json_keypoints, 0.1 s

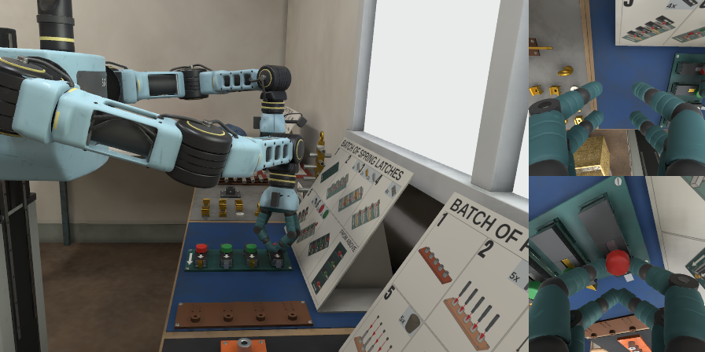R 496 -29 48, -10 -22 -97, 92 -39 0, 17, tips 18 -15 130, 19 18 131, -19 6 127, -19 -3 127. L 507 197 189, 0 -1 -100, 0 -100 1, 30, tips 19 23 131, 19 -23 131, -19 -23 131, -19 23 131. Base. Camera 371 -888 419, 11 97 -24, 99 -10 4
{"right": {"points": [508.0, -2.4, 164.1, 479.6, -21.8, 47.7, 513.3, -35.9, 47.6], "thumb": [18.0, -15.2, 130.0], "index": [18.6, 17.6, 130.7], "middle": [-18.6, 6.3, 127.3], "ring": [-18.6, -3.2, 126.7]}, "left": {"points": [506.2, 198.2, 309.3, 506.6, 172.7, 189.4, 506.4, 222.3, 189.1], "thumb": [18.5, 23.0, 131.0], "index": [18.6, -22.8, 130.9], "middle": [-18.6, -23.1, 131.1], "ring": [-18.6, 22.9, 130.8]}, "base": [0.0, 0.0, 0.000]}

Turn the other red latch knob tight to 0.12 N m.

{"right": {"points": [513.8, -8.0, 163.5, 483.1, -13.6, 47.1, 494.7, -32.3, 47.0], "thumb": [18.3, 11.8, 115.2], "index": [18.6, -23.2, 104.2], "middle": [-18.6, -22.2, 106.6], "ring": [-18.6, 24.6, 106.1]}, "left": {"points": [506.3, 197.9, 309.2, 506.6, 172.3, 189.3, 506.5, 222.2, 189.1], "thumb": [18.5, 23.8, 131.3], "index": [18.6, -22.9, 130.8], "middle": [-18.6, -23.5, 131.2]}, "base": [-0.1, 0.0, 0.000]}
